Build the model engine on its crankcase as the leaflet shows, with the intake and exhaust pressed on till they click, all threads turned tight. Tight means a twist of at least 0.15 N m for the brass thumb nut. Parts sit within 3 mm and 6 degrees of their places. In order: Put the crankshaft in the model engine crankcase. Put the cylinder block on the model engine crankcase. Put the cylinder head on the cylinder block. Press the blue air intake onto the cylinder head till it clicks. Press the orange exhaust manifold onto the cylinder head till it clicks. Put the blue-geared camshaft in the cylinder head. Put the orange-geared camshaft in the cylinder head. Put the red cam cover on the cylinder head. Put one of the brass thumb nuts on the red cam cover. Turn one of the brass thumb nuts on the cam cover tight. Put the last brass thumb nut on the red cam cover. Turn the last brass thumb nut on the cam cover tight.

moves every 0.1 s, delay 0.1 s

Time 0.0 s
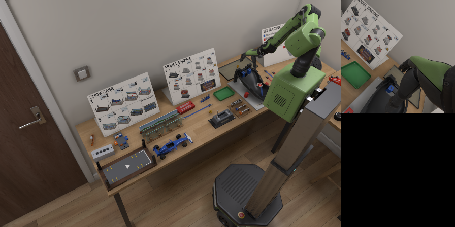C550 R638804615500600500432500573096t515488623i521606624m504606625r487607622e691693585

hold
R500497500498500502500
R501493502495500505500
R503488504493499509500
R506485504493497512500
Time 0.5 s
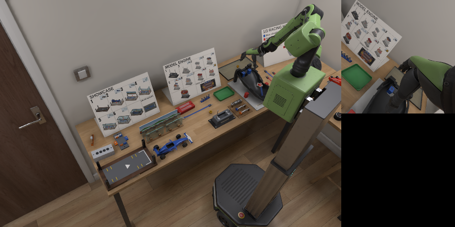C550 R638802615495600495432500573096t515488623i521606624m504606625r487607622e695693584

R510491505501495508500
R514502505513494498500
R516508505521495490500
R517508504523496485500
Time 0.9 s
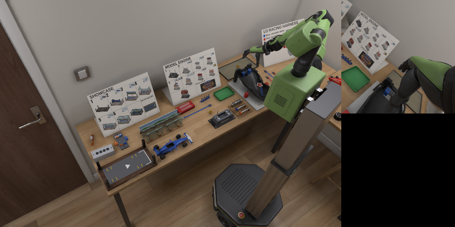C550 R643800618490599503427490567096t515488623i521606624m504606625r487607622e709699580

R520506502522497482500
R523503501521497480500
R524500499520497479500
R525497497518498478500
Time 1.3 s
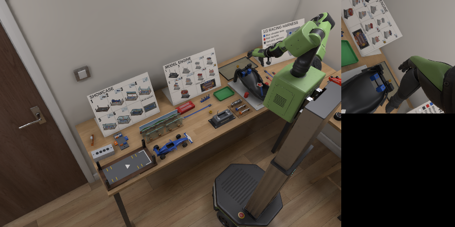C550 R653801620515592536421490560096t515488623i521606624m504606625r487607622e712703579

R525493496517499477500
R525491495515499478500
R519493495510499483500
R509497497
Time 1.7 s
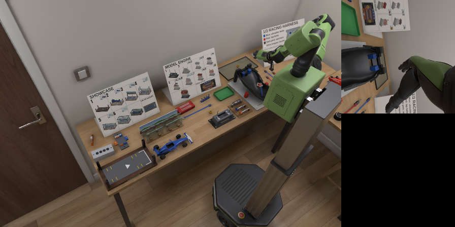C550 R664798619541572556418502557096t515488623i521606624m504606625r487607622e714705579

R502499499501500498500
hold
hold
B499500503
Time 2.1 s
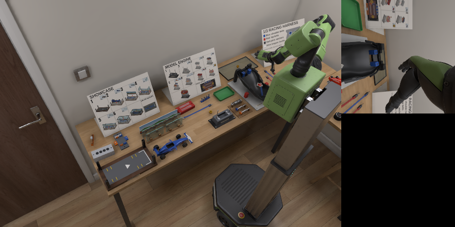C550 R666797619543569558418504557096t515488623i521606624m504606625r487607622e714706579

B496500510
R500500500 B493500521
R499500500 B489500532
B485499541
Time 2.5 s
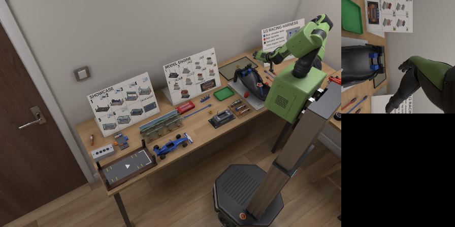C550 R661797618541569560415504553096t515488623i521606624m504606625r487607622e711706580

B482499550
R500499498 B480499557
R500499499 B477499564
R499500500 B475498570
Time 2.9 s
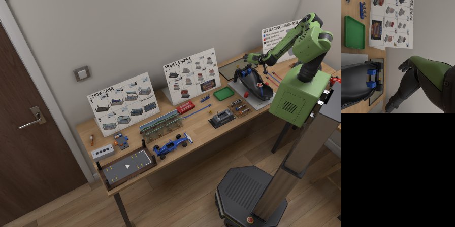C550 R642797611531569565408504539096t515488623i521606624m504606625r487607622e698705582

B474498575
B473498577
B472498578
B471498579
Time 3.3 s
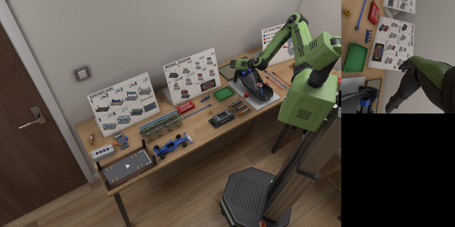C550 R617797597515569571402504517096t515488623i521606624m504606625r487607622e678704582

B472498577
B473498575
B475498572
B477498566
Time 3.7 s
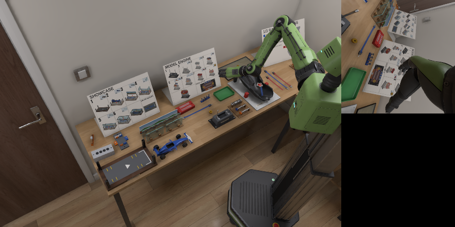C550 R596797577498569572400504494096t515488623i521606624m504606625r487607622e659704576

B479498559
B481499551
B484499543
B488499535
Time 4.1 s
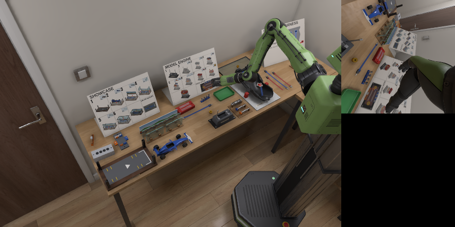C550 R584797560486569571403504477096t515488623i521606624m504606625r487607622e645704569

R500500501 B491499526
B495499515
R501500501
hold
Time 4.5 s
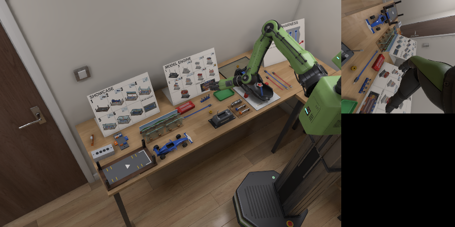C550 R581797553481569570405504470096t515488623i521606624m504606625r487607622e640705566

hold
hold
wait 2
B500500500
hold
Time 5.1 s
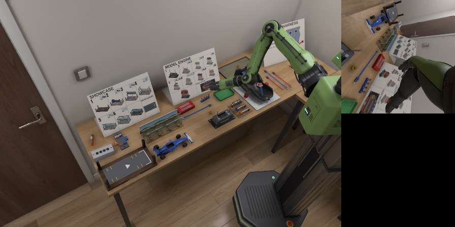C550 R581797553481569570405504470096t515488623i521606624m504606625r487607622e641705566

Ri501500500r500487501
Ri502500500m501500500r500460494
Ri502500500m502500500r502439468
Rm502500500r503449451
Rr503476453
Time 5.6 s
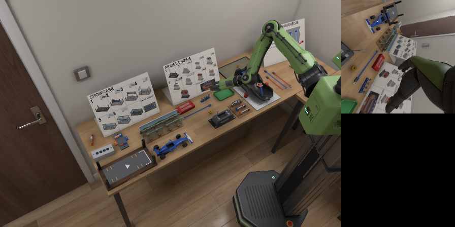C550 R581797553481569570405504470096t515488623i523605624m505606625r487564614e641705566

hold
hold
Rr500500497
R500497500e500497500
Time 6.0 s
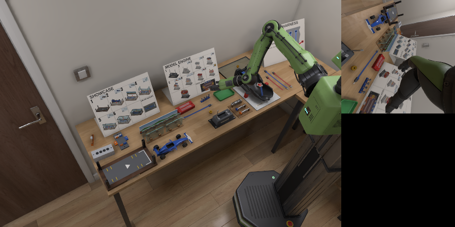C550 R581797553481569570405504470096t515488623i523606624m506606625r490540567e641705566

R500489500e500489500
R500481500e502482501
R500476499e505481502
R500476499e504481502
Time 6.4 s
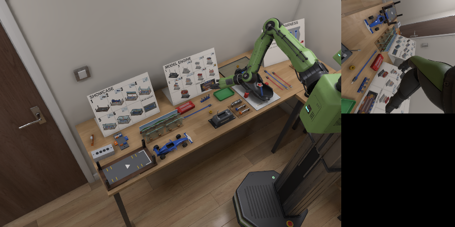C550 R581793553481569570405504470096t515488623i523606624m506606625r490540566e642701567

R500480500e495477498
R500488500e494483497
hold
hold
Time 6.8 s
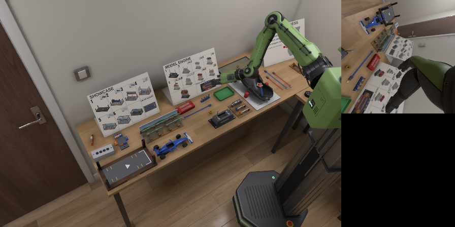C550 R581784553481569570405504470096t515488623i523606624m506606625r490540566e641693566

hold
hold
hold
R508513509492509502500t500508501i501489501m500492500
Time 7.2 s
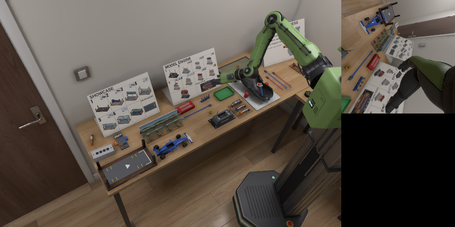C550 R581784553481569570405504470096t515488623i523606624m506606625r490540566e641693566

R516526519484519504500t500512501i501485501m500488500
R523532524481523505500t500512501i500487500m500488500
R526533524481524506500t500512500i500489500m500488500
R528533523482525506500t500513500i500488500m500488500
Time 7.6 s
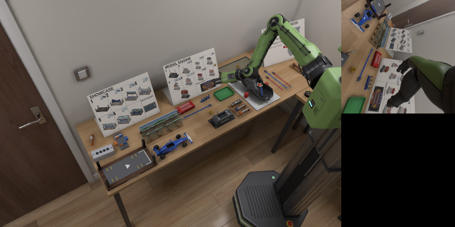C550 R587794559492581559400496493080t515499624i524591625m506595625r490540566e649700570

R528532520483525506500t500513500i500487500m500488500
R525528516485522505500t500511500i500495500m500488500
R521522512489517504500t500504500i500496500m500495500
R512512507494510502500t500503500m500496500
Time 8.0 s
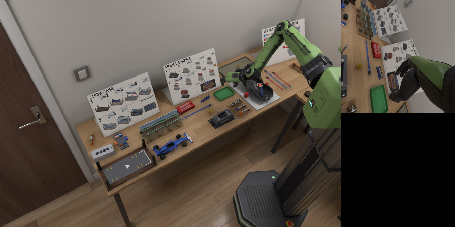C550 R599808567502593537405490530051t515513624i524578625m506581625r490540566e662711573

Rt500501500
Rt500510499i499495500m500494499r500500498
R500500499t500502500i500498500m500498500r499500500
Ri500501500m500501500r500500501
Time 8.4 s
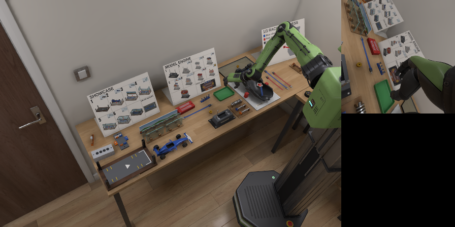C550 R602812569503595531409490539043t515518624i524575625m506576625r490540565e663712573

Rm500502500
Rt500498500
hold
hold
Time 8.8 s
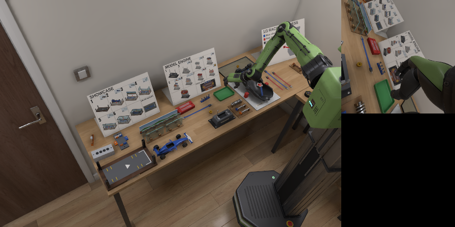C550 R603812569503595531409490539043t515518624i524576625m506576625r490540566e663712573

R510509506496509503500
R520520511492518506500
R527528509490521507500
R529532503489522506500
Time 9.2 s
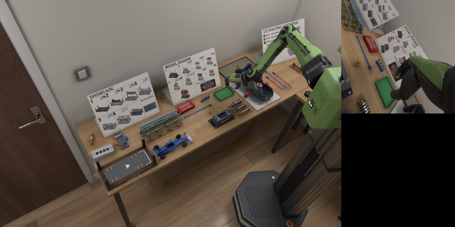C550 R607816571503597525415489552044t515517624i524576625m506576625r490540566e673719573

R527535495488522506500
R524536488488521505500
R520532485489517504500
R515525485492513503500
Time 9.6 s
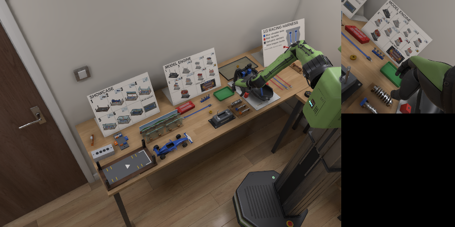C550 R619831569500600507437494578044t515517624i524576625m506576625r490540566e691740565

R508514491496507501500
hold
R500500500500500500500
hold
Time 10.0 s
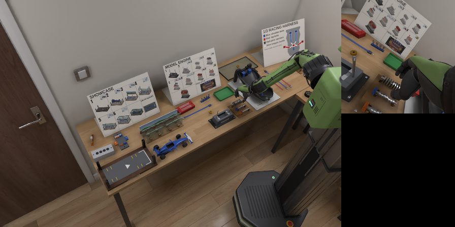C550 R623838565498600499447499585044t515517624i524576625m506576625r490540566e697748559

hold
hold
hold
R496511507
R492521513
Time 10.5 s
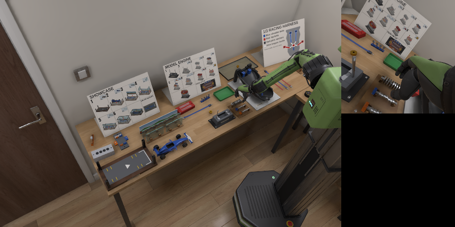C550 R623838565498600499447499585044t515517624i524576625m506576625r490540566e696748559

R493525512500500499500
R495524508500500498500
R497519503
R499513500499500499500
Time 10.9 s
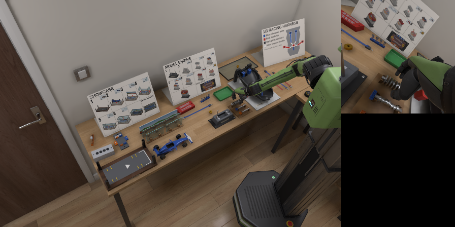C550 R620850570500600499447501585044t515517624i524576625m506576625r490540566e695758552

R500507500
hold
hold
Rt500504500i500496500m500496500
Rt500505500i500495500
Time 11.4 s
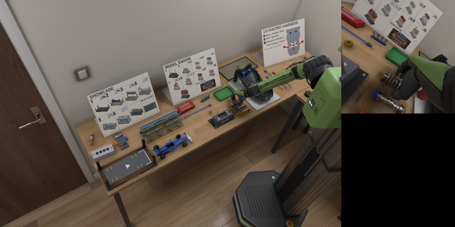C550 R620852570500600499447501585044t515517624i524576625m506576625r490540566e695762549

Rt500505500i500495500m500496500
Rt500504500i500495500m500496500
Rt500504500i500495500m500496500
Rt500504500i500495500m500496500
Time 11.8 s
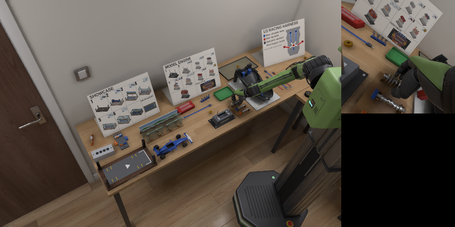C550 R620852570500600499447501585034t515523624i524571625m506571625r490540566e695761549

Rt500504500i500495500m500496500
Rt500504500i500495500m500496500
Rt500501500i500499500m500496500
Rt500499500m500496501
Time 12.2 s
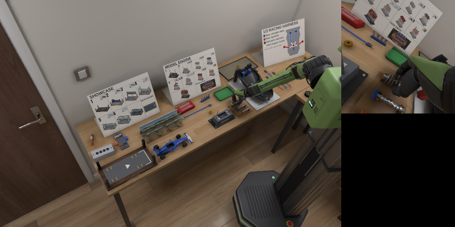C550 R620852570500600499447501585025t515526625i524566626m506566625r490540566e695761549

Rt500505499i499496499m500499500
Rt501515497i499491498m500496498r500500497
Rt502523493i499488496m500492495
Rt502524492i498488496m500490495r500500497
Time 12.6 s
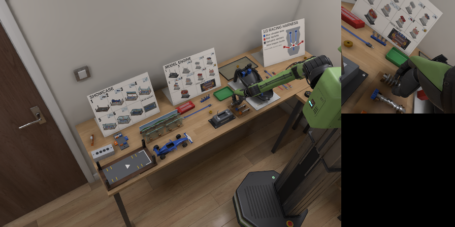C550 R620852570500600499447501585023t515527625i524564626m506565625r490540566e695761549

Ri498487496m500490496r500500497
Rr500500497
Rr500500497
Rr500500497
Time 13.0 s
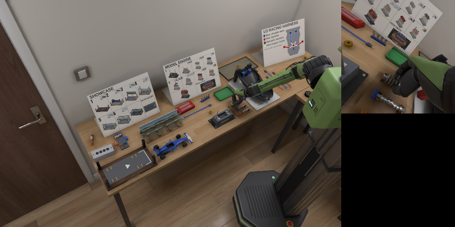C550 R620852570500600499447501585021t515529624i524564626m506564625r490540561e695761549

hold
R500499500r500501497
R500492501500500501500
R500484502501499502500
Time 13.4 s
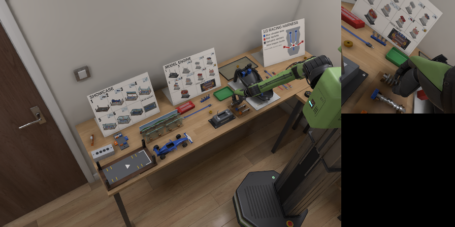C550 R620852570500600499447501585021t515529624i524564626m506564625r490541558e695761549

R499479503503494500500r500501499
R498478503505489497500
R496481503508483493500
R495485505510478490500t503522493m499489496r499501499
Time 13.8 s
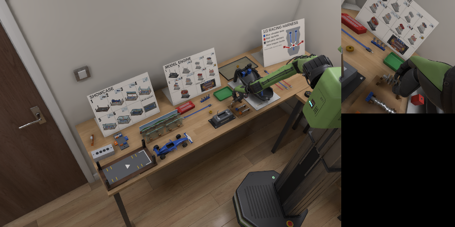C550 R620844571501600503440498580021t515529624i524564626m506564625r490542556e695753556

R494488507511476489500
R494490508512476488500
R494491508513477488500
R493490509513477488500
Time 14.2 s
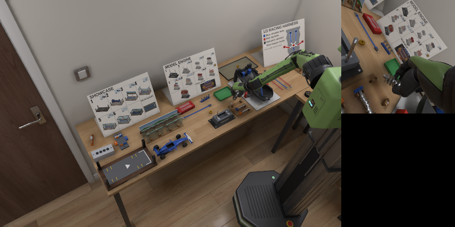C550 R618838575512597522416498555021t515529624i524564626m506564625r489543555e692748560

R492489510513477488500
R492489510513477488500
R492489510513477488500
R492489510514477488500
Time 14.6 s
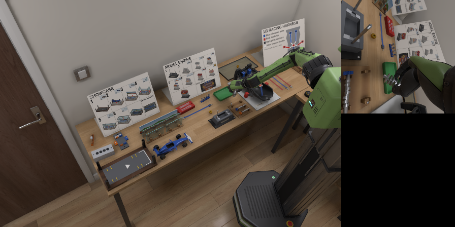C550 R614833580517587546403507523021t515528624i524564626m506564625r489543555e689745562

R491488510514478489500
R491489509512481490500
R495493505508489494500
hold
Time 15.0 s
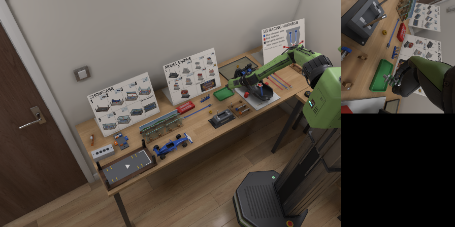C550 R611828585512573567403522494021t515528624i524564626m506564625r489543555e687743564

hold
hold
hold
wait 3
R500500499500499500500 B501500505
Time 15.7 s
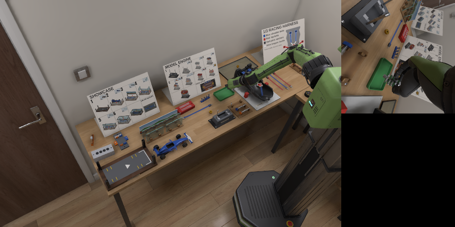C550 R610827586511571569403524491021t515528624i524564626m506564625r489543555e686742564

B504500519
B507500537
R497500499 B510500552
R497500498 B511501558
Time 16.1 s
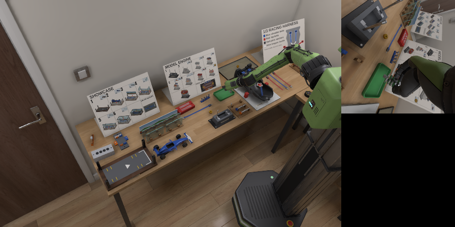C550 R602827581507571570404524485021t515528624i524564626m506564625r489543555e679742563

B511501556
B509500545
B505500527
R502499501
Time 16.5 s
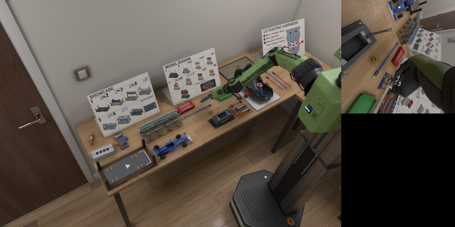C550 R576828563496571570408524470021t515528624i524564626m506564625r489543555e656743558

R503499502
hold
hold
hold
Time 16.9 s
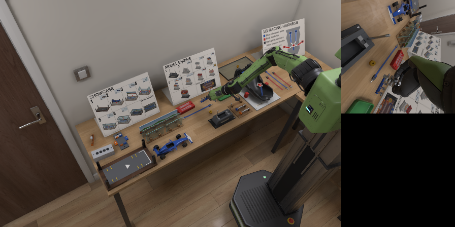C550 R575827561495571570408524468021t515528624i524564626m506564625r489543555e653742558

hold
hold
hold
hold
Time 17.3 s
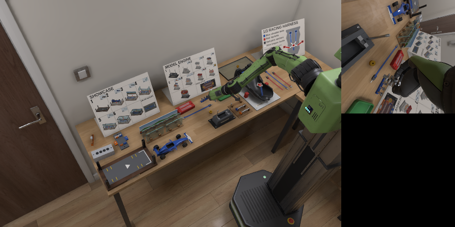C550 R574827561495571570408524469021t515528624i524564626m506564625r489543555e654742558

hold
R505504495494509503500
R510508490488519506500
R512510487486523507500
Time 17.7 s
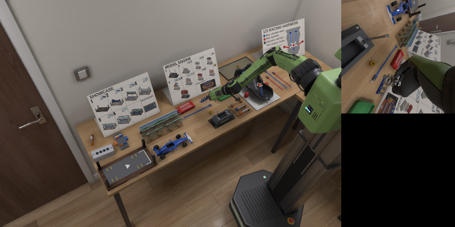C550 R575828560497574568406521473021t515528624i524564626m506564625r489543555e654743558

R512510486486524508500
R512510486486525508500
R511509486486525508500
R511508485487525508500
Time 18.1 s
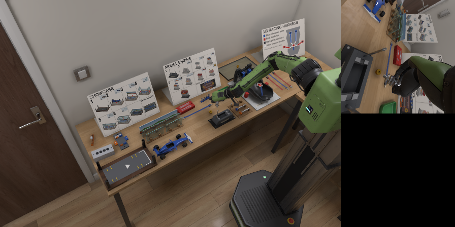C550 R581833554509587549400508505021t515528624i524564626m506564625r489543555e658748555

R511508485487526508500
R510508485487526508500
R509507485488525508500
R508506485488525508500
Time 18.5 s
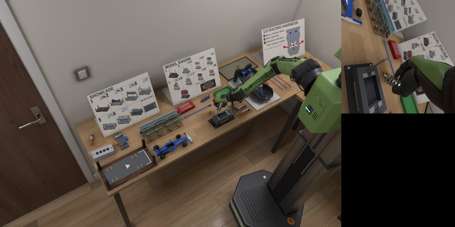C550 R586837547512596526409500542021t515528624i524564626m506564625r489543555e662754551

R508506485489526509500
R508505486490524508500
R507504487491521507500
R505503490493517506500
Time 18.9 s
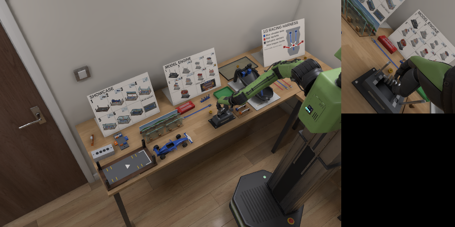C550 R589840540506600506431500573020t515528624i524564626m506564625r489543555e665759547

R503502493495512504500
R502501496498507502500
hold
hold
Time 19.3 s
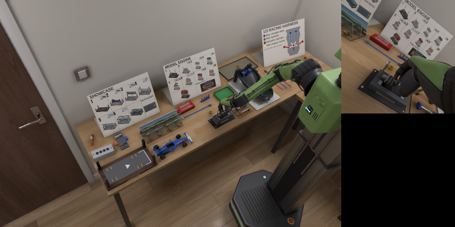C550 R591841536500600497447502585020t515528624i524564626m506564625r489543555e666762545

hold
hold
Rt501523493i497486496m500490496
hold
hold
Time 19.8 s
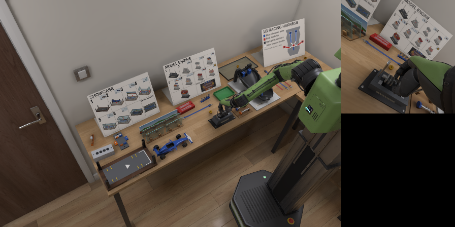C550 R591841536500600497447502585021t515528624i524563626m506564625r489543555e666762545

R501501500
R501502501500499500500
R501503500
R500503500499500500500
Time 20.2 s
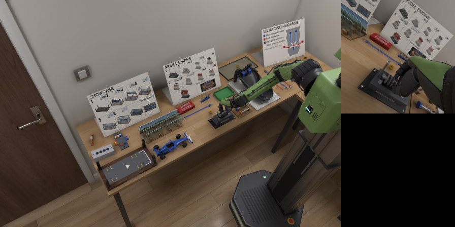C550 R591842536500600497446502584021t514528625i523563626m506564625r489543555e666762545

R499503499
R500503500
R500503500
R500503500t504523492
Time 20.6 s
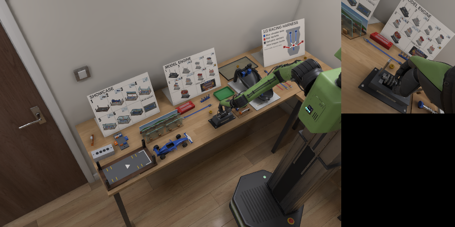C550 R591843536500600496446503584021t514528625i523563626m506564625r489543555e667763544

R500503500
R500503500500500500500
R500503499
R500503500500500500500
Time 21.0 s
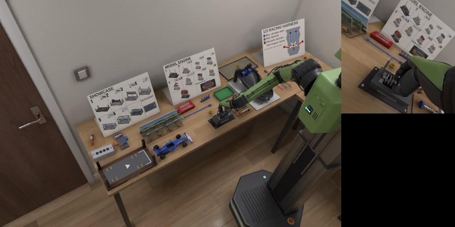C550 R591845536501600496447504584021t515528624i523563626m506564625r489543555e667764543

R500502500
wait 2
Rt501512497i499493498m500495498
Rt500501500i500501500m500499500
Rt500499500i500502500m500502500
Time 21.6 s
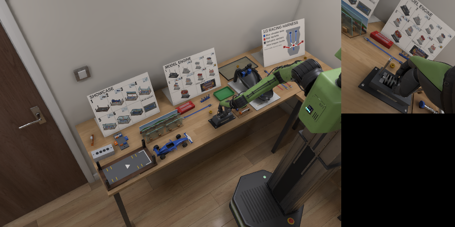C550 R591845536501600496447504584021t515528624i523563626m506563624r489543555e667764543

Rt500498500i500503500m500503500
Rt500497499i500504500m500504500
Rt500495499i500509500m500506500r500499503
Ri500510500r501498506
